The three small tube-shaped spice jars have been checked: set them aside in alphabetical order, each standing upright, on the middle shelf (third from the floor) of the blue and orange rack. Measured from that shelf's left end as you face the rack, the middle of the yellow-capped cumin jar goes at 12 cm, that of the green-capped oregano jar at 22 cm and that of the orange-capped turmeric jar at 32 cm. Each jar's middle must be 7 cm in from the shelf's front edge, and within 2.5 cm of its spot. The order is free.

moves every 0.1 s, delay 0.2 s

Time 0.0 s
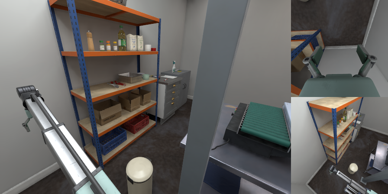C521 R334608401500600500437500422096e352560387

hold
R500499500
R500496500e500496500
R500492500e500492500
R500488500e500488500
R500484500e500484500
R500480500e500480500
R500475500e500475500
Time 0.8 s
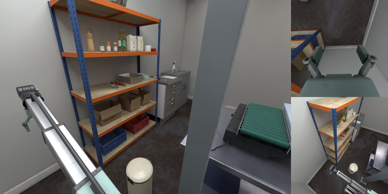C521 R334608401500600500437500422096e352561387

R500471500e500471500
R500468500e500468500
R500467500e501467501
R500470500e500470500
R500472500e500472500
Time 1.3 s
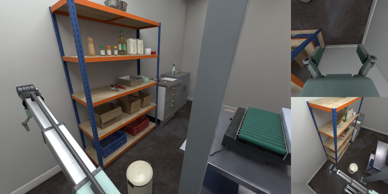C521 R334607401500600500437500422096e352559387

R500473500e500473500
R500473500e500473500
R500473500e500473500
R500474500e500474500
R500475500e500475500
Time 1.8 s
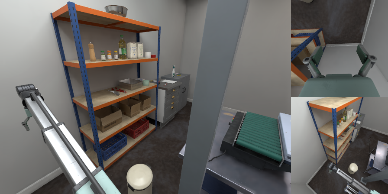C521 R334606401500600500437500422096e352558387

R500476500e500476500
R500476500e500476500
R500476500e500476500
R500476500e500476500
R500476500e500476500
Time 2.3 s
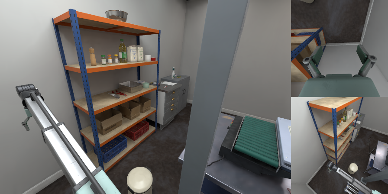C521 R334606400500600500437500422096e352558387

R500475500e500475500
R500475500e500475500
R500475500e500475500
R500476500e500476500
R500476500e500476500
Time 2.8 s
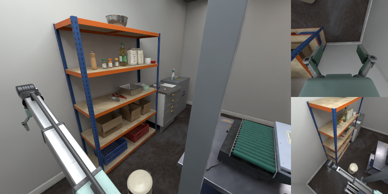C521 R334606400500600500437500422096e352558387

R500476500e500476500
R500474500e500474500
R500473500e500473500
R500473500e500473500
R500474500e500474500
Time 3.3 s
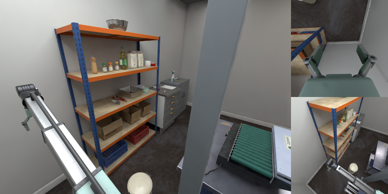C521 R334606400500600500437500422096e352558387

R500474500e500474500
R500475500e500475500
R500475500e500475500
R500476500e500475500
R500473500e500473500
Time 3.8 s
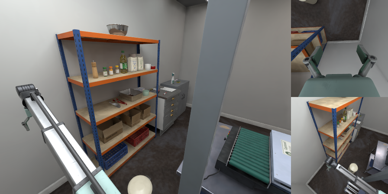C521 R334606400500600500437500422096e352560387

R500472500e500472500
R500472500e500472500
R500474500e500474500
R500477500e500477500
R500481500e500480500
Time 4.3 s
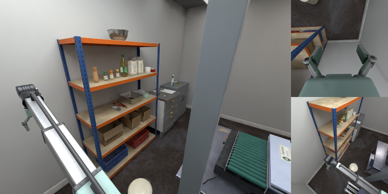C521 R334607400500600500437500422096e352559387

R500485500e500484499
R500490500
hold
R500497500
hold
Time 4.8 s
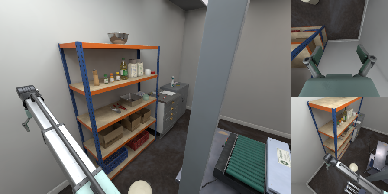C521 R334608400500600500437500422096e352560387

hold
hold
hold
R509497508497505503500
R518495516494510505500
R528492525491515508500
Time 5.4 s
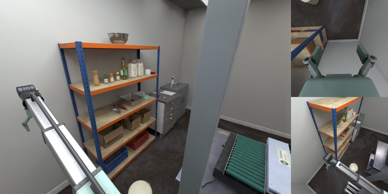C521 R334607401500600500437500423096e353559388

R532491528489517509500
R533490530489519510500
R534490531489519510500
R534490531488519510500
R534490531488519510500
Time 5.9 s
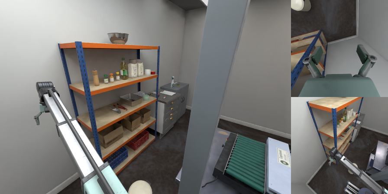C521 R345604411486598488422482440096e372557404

R534490532488519510500
R534489532489519510500
R534489532489519510500
R534489531489519510500
R534490531488519510500
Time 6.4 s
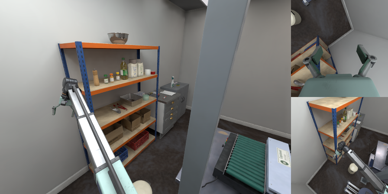C521 R360600425467592478413461469096e395557421

R533490532488519510500
R533490532488519510500
R534490532489519510500
R534490532489519510500
R534490532488518510500
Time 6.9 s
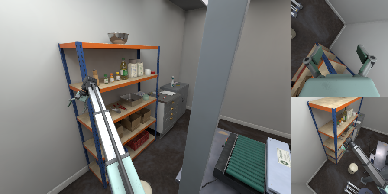C521 R374595439447581475416446502096e418559434

R534490532488518510500
R534490532488519510500
R534489532489519510500
R534489532489519510470
R534489533488519510500
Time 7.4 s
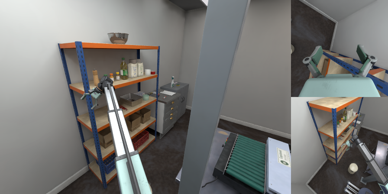C521 R390590454428566480432437537096e440562444

R534489533488519510500
R534489533488519510500
R534489532489519510500
R534490532489519510500
R535490533488519510500
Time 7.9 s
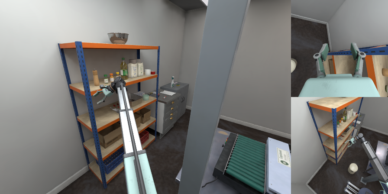C521 R403586467416554490453438562066e459565451

R535490533488519510500
R534490533488519510500
R534490533489519510500
R534490533489519510500
R535490533488519511500
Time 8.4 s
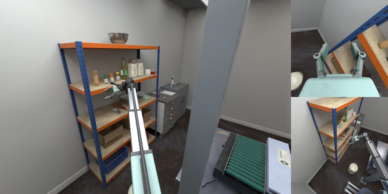C521 R418582481409540506482446582066e476567455

R535490533488519511500
R535489533488519510500
R535489533489519510500
R536489533489519510500
R535490533489519510500
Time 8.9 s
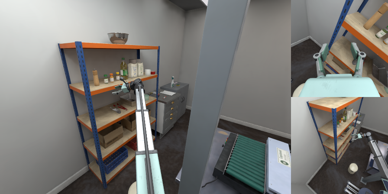C521 R434577497408528528517463591066e489569457

R536490533488519510500
R535490533488519510500
R535490533488519511500
R535490533489518510500
R533491531489517510500
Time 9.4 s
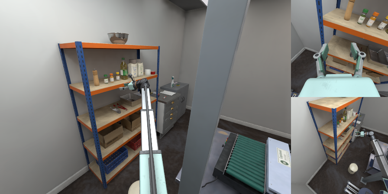C521 R449573511415522548546484587066e499568460

R529492527491515508500
R520495517494511506500
hold
R503499502499502501500
hold
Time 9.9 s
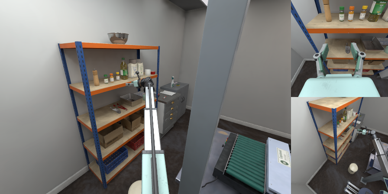C521 R460570521423520561562499578066e504567462

hold
hold
B503500500
B510500500
R499501501 B521500500
B533500500
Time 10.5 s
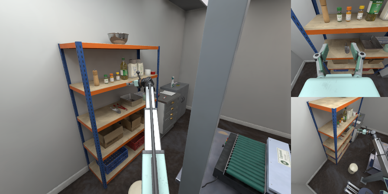C521 R460569521424520562563500578066e505567462

B543500500
B551500500
B557500500
B561500500
B564500500
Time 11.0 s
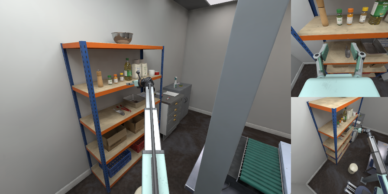C521 R460570521424520562563500578066e504567463

B565500499
B564500499
B560500500
B554500500
B547500500
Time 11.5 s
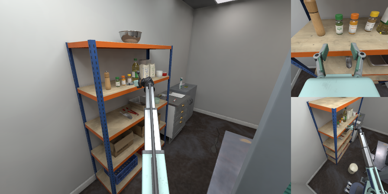C521 R460570521424520562563500578066e507567460

B539500500
B530501500
B519501500
B508499500
hold
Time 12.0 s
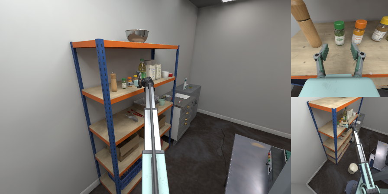C521 R460570521424520562563500578066e505567462

hold
hold
hold
hold
hold
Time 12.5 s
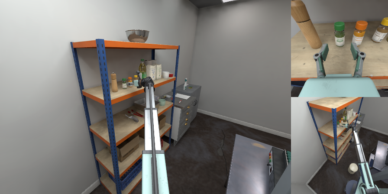C521 R460570521424520562563500578066e504567462

R493503505
R485507513
R473511522
R465513529
R462511530
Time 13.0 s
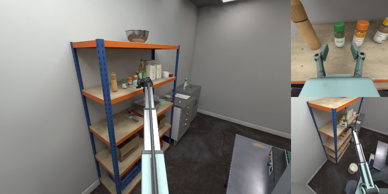C521 R456571525424520562563500578066e500568466

R465508529
R472505523
R480503517
R488501509
hold
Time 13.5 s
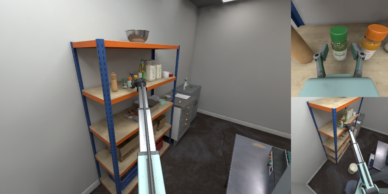C521 R442575536424520562563500578066e488571477

R498500501
R500500500500500500471
hold
R500500500
hold
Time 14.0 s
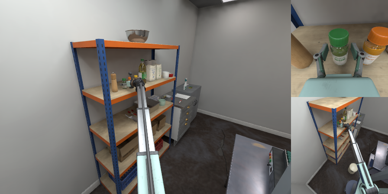C521 R441575537424520562563500578053e487571478

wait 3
R500496499
R501491499
R502485498
R503483498
R502487498
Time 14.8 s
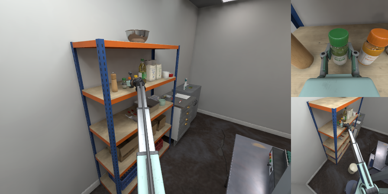C521 R441572536424520562563500578042e487569478

hold
hold
hold
R508500494
R517500487
R530499476
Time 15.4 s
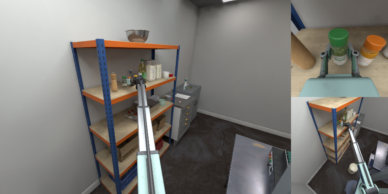C521 R442570536424520562563500578042e488566477

R540499467
R547499461
R550500458
R552500457
R552502456
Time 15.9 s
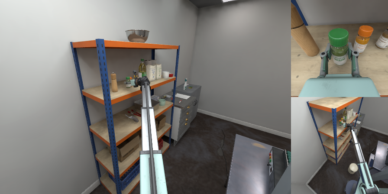C521 R456570524424520562563500578042e503567464

R549510456
R545520457
R535535461
R525547467
R513557474
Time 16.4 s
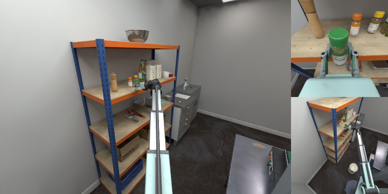C521 R478574506424520562563500578042e520573446

R503562479
R496565484
R492566487
R490566490
R489566490
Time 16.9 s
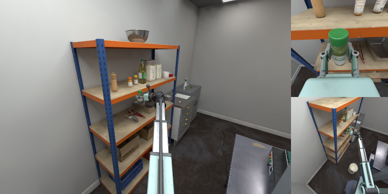C521 R481602495424519562563500578042e522596436

R488566490
R488566491
R487566492
R486566493
R484566495
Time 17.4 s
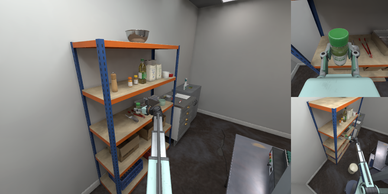C521 R476627492424519562563500578042e518621431

R481565497
R478564501
R474562505
R468557511
R462550518
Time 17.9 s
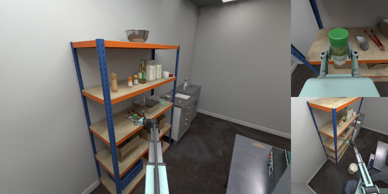C521 R469656490424519562563500578042e511645431

R459537525
R457525530
R460516530
R464512528
R474514521
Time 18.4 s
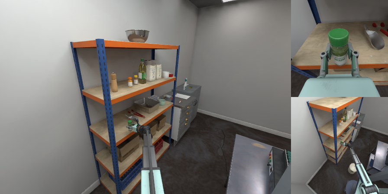C521 R452673500424520562563500578042e496659441

R482517515
R491517508
R495514503
R499508500
hold
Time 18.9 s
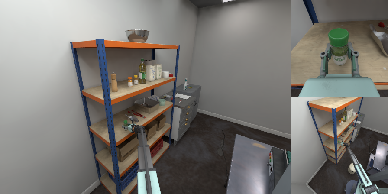C521 R443680507424520562563500578042e489665448

hold
R500501500
hold
hold
R500502500500500500524
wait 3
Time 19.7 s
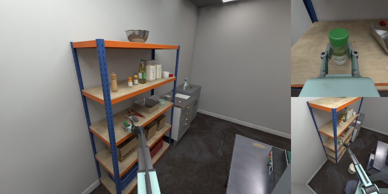C521 R443681507424520562563500578045e489666448

hold
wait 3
R508498494
R517496486
R531494475
R541491467
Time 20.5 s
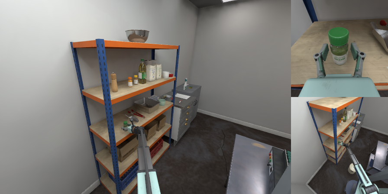C521 R444681506424520562563500578066e491665446

R548483465
R550472468
R547460477
R542450487
R536443496
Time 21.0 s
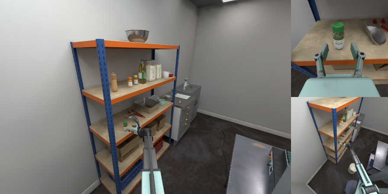C521 R462674493424520562563500578066e507657433

R532438503
R527436508
R524435512
R521435514
R520434516
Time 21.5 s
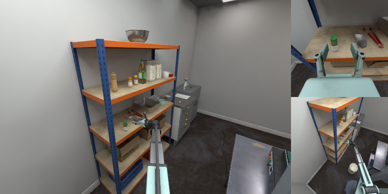C521 R477649493424520562563500578066e519635433

R518434517
R517434518
R517434518
R518434519
R517434518
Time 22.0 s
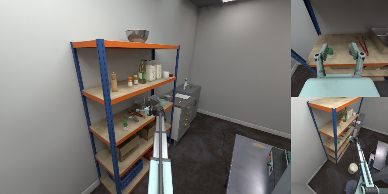C521 R485621500424520562563500578066e526610441

R517434519
R515434520
R513434522
R507436526
R499440531
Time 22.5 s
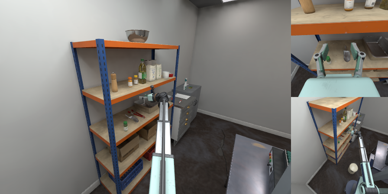C521 R492592508424520562563500578066e532585450

R485450538
R473461544
R462478546
R457490544
R460499536
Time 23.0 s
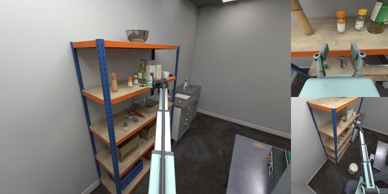C521 R486569525424520562563500578066e527566467

R467502527500500500500
R480502516
hold
hold
hold
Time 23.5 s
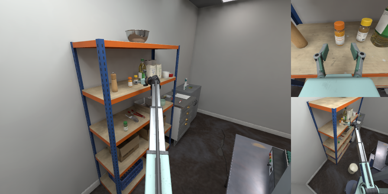C521 R473569536424520561563500578066e516566477

hold
hold
R494504506
R486508513
R474512523
R465514530
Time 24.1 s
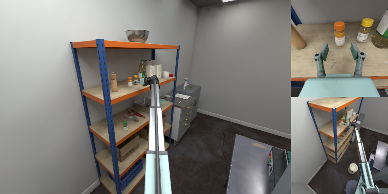C521 R470571539424520561563500578066e514567479

R462511531
R464508529
R472505523
R479504517
R489502510
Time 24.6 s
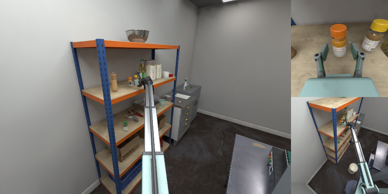C521 R456575550424520561563500578066e501570491

hold
hold
R499500500500500500471
hold
hold
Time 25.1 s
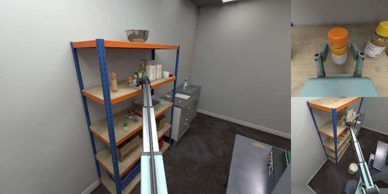C521 R454575552424520561563500578066e498571493

hold
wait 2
R500499500
R501496499
R502491499
R502485498
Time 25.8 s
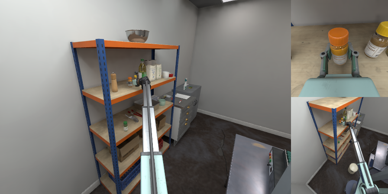C521 R454575552424520561563500578042e498570493

R502483498
R502487498
hold
hold
R500499500
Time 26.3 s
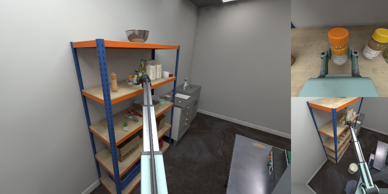C521 R455570552424520561563500578042e499566493

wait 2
R508500493
R518500485
R532499473
R543499465
R550499459
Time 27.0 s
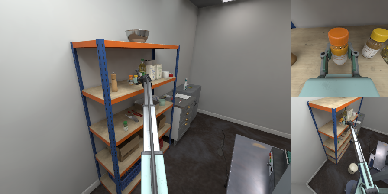C521 R460570547424520562563500578042e504566488

R554500456
R555502454
R554505454
R549516456
R543529458
